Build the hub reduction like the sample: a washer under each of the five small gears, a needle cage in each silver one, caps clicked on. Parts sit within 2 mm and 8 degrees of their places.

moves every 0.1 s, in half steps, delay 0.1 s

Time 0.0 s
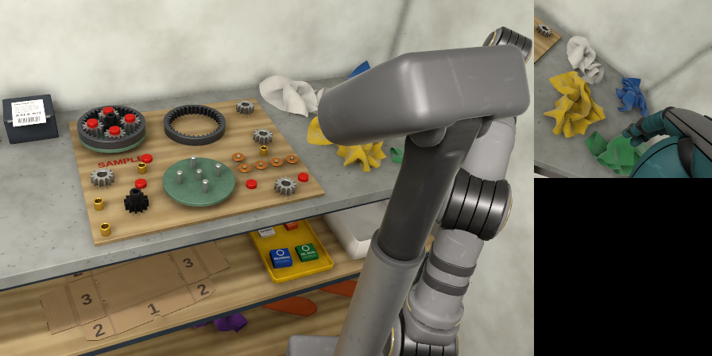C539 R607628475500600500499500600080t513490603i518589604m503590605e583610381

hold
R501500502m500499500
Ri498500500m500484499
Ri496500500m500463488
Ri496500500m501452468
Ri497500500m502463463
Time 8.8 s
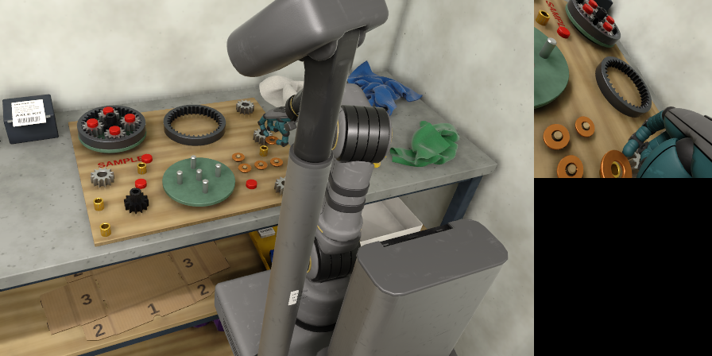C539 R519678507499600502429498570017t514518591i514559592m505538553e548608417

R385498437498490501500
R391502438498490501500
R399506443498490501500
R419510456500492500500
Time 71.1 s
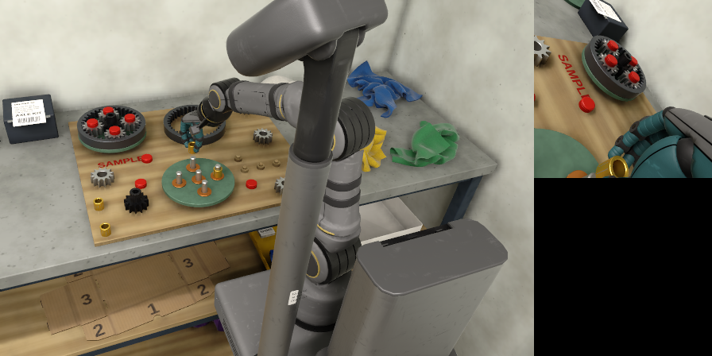C539 R473678496500600500435500576014t513526604i520554605m505554605e541609421

R501500502
hold
hold
R502500503
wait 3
R503510501
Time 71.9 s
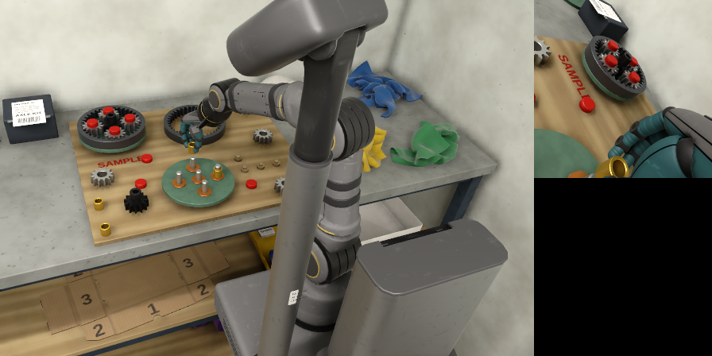C539 R473678496500600500435500576014t513526604i520554605m505554605e541609421

R503520498
R503524498
R503520498
R503518501
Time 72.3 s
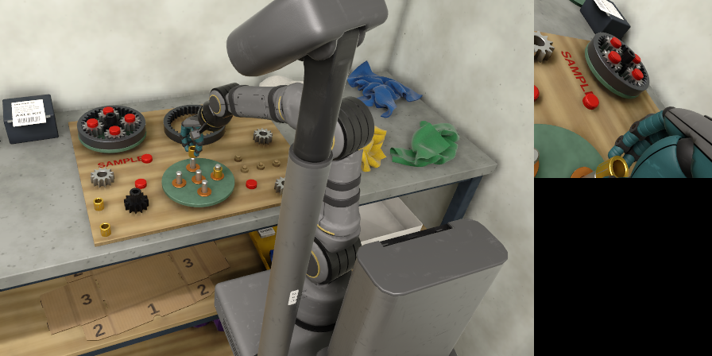C539 R474682496500600500435500576014t513526604i520554605m505554605e540609421

R501518502
R501522502
R500528500
R500530500
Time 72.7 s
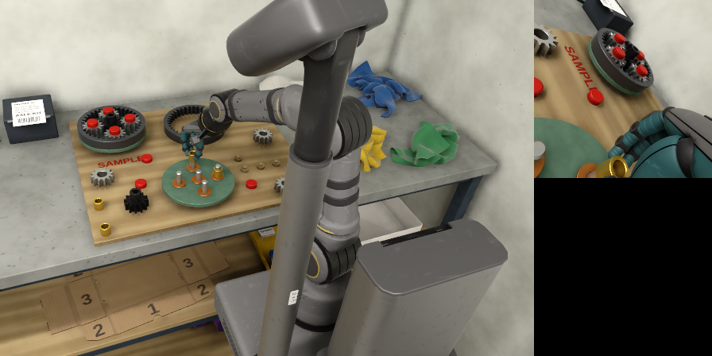C539 R474685496500600500435500576014t513526604i520554605m505554605e540609422

R501530502
R501520502
hold
hold
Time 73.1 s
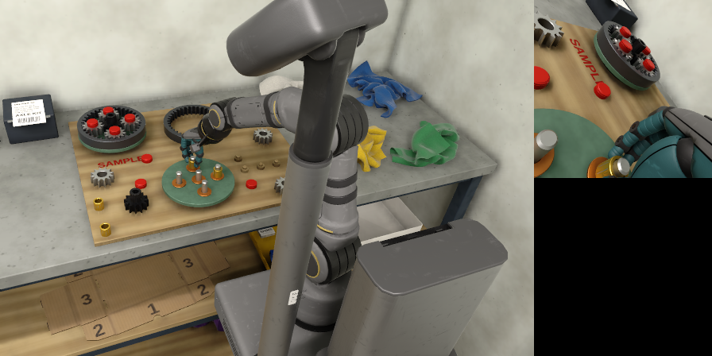C539 R474689496500600500435500576014t513526604i520554605m505554605e539609424

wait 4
R500498500
hold
hold
hold
Rt500507498i500497499m500496499
Rt501500500i500500501m500499500
Rt500499500i500501500m500501500
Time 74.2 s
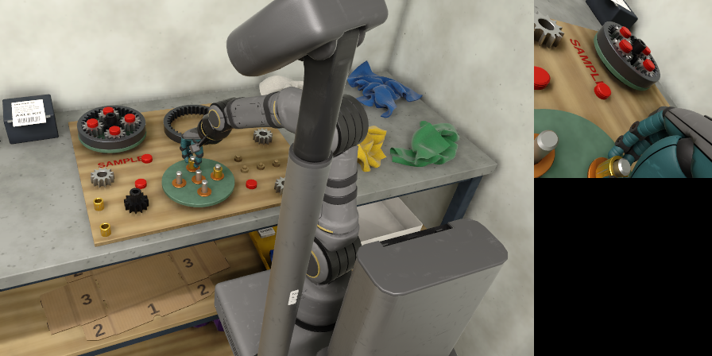C539 R473689496500600500435500576015t513526604i520554605m505554605e539609423

Rt500499500i500502500m500502500
Rt500498500m500502500
Rt500497500i500503500m500503500
Rt500494500i500505500m500505500
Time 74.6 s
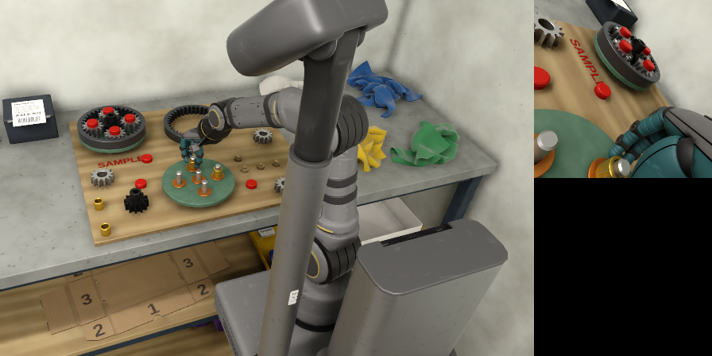C539 R473689496500600500435500576020t513524605i520556605m505556605e539609423

Ri500504500m500504500
hold
hold
R501488502
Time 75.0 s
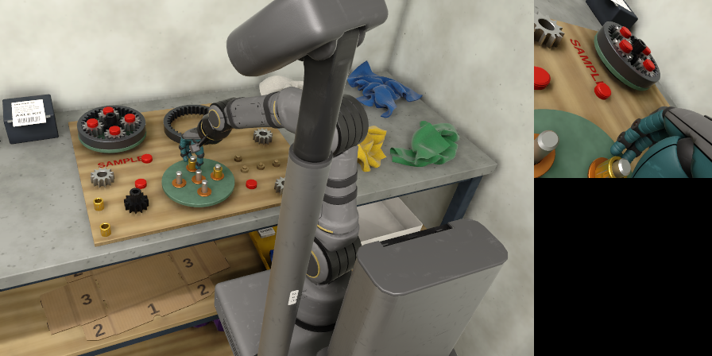C539 R473689496500600500435500576029t513519605i520560605m505561605e539609423

R501466502
R482452488t500497500i500503500m500503500
R448454463
R414468440t500497500
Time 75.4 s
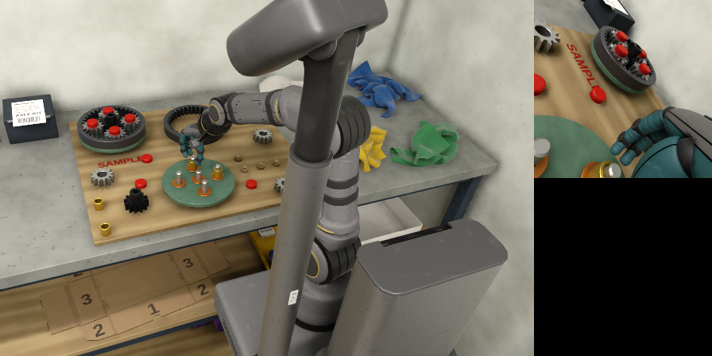C539 R472684495500600500435500576032t513517605i520562605m505562605e540609421

R395482426
R387492422
R386498420
R386500420
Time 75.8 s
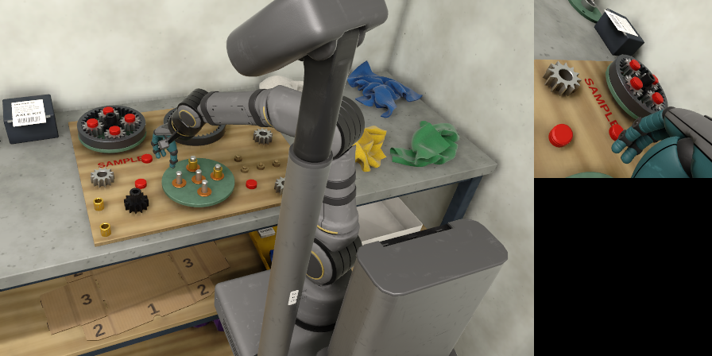C539 R454681482500600500435500576035t513515605i520563605m505564605e534610423

R389502421
R393508423
R399516428500500500500
R415528442
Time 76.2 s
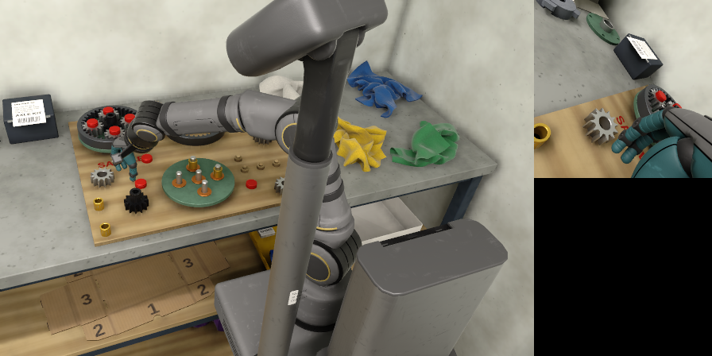C539 R434682468500600500435500576035t513515605i520563605m505564605e523614426

R440536458
R467534476
R487522492
R497508499
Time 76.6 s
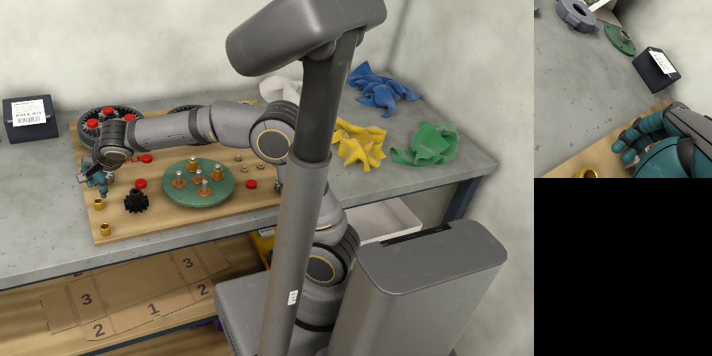C539 R424687461501600500435500576035t513515605i520563605m505564605e516617426

hold
hold
R504510502
R504520502
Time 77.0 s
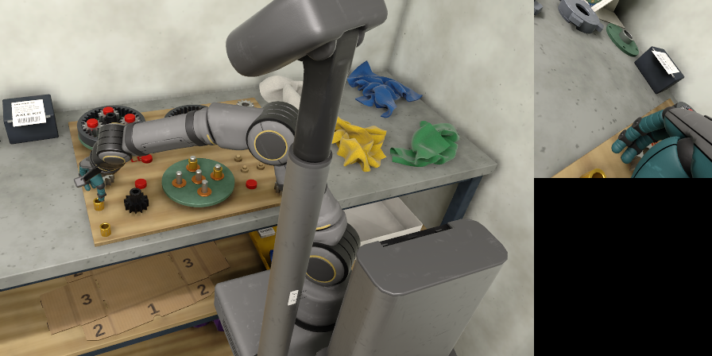C539 R423688461500600500435500576035t513515605i520563605m505564605e516617426

R504532502
R503534501
R501530502
R501524502
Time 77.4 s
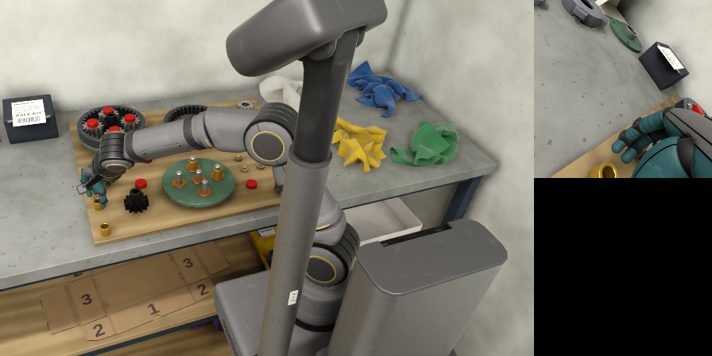C539 R424694461500600500435500576035t513515605i520563605m505564605e514618427

hold
hold
hold
R503500501t500504500i500497500m500497500
Rt500506500i500495500m500495500
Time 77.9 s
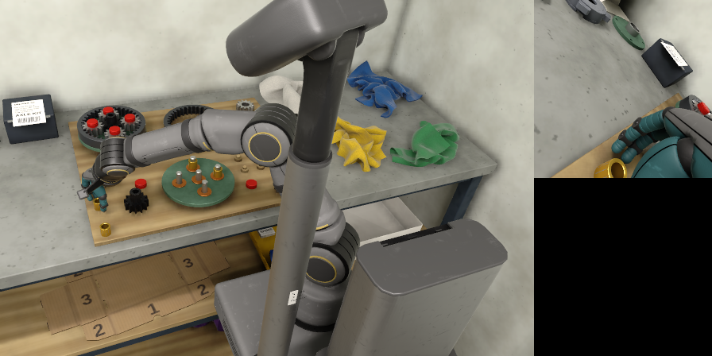C539 R424696461500600500435500576035t513515605i520563605m505564605e514618427

Rm500495500
R501498502t500505500i500495500m500495500
Rt500504500i500495500m500495500
Rt500504500i500495500m500495500
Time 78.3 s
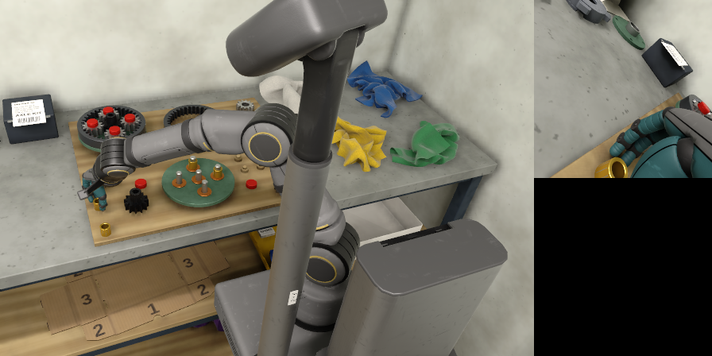C539 R424696461500600500435500576023t513522605i520557605m505558605e514618427

Rt500504500i500495500m500495500
Rt500504500i500495500m500495500
Rt500499500m500499500
Rt500506498i499498499m500497498
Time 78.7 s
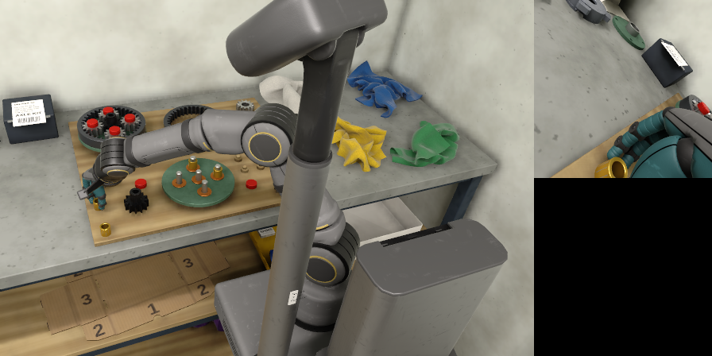C539 R424696461500600500435500576017t513523605i521553606m505553606e514618427

Rt501513496i499496498m500495497
Rt502518495i498495498m500494497
Rt501516495i499494498
Ri499493498m499493498
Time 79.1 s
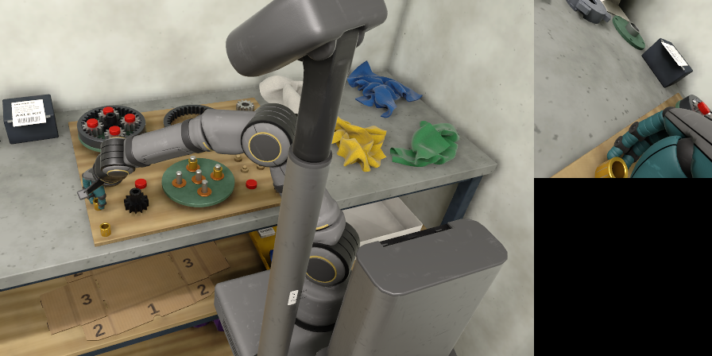C539 R424696461500600500435500576015t513525604i520553605m506553605e514618427

hold
Rt501514496m500492497
hold
hold
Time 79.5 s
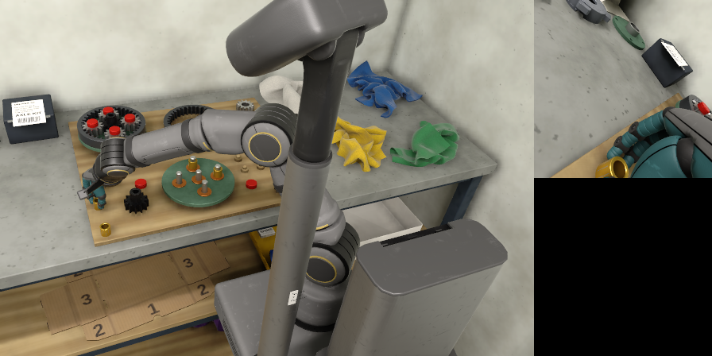C539 R424696461500600500435500576014t513526604i521553605m505553606e514618427

R502480503
R505460504
R516432509
R532416515
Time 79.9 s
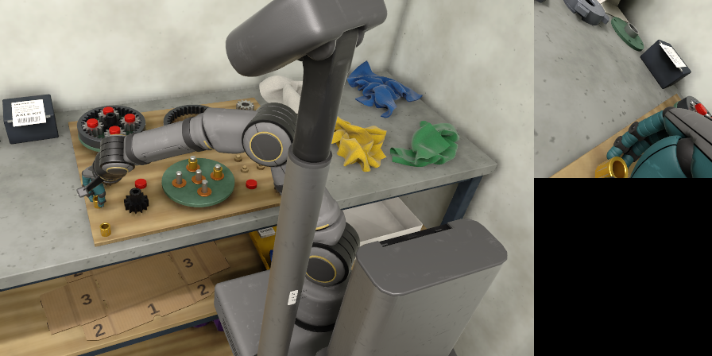C539 R424692461500600500435500576014t513525604i521552605m506553605e516617426

R556414525
R578426537
R598452545
R607472551
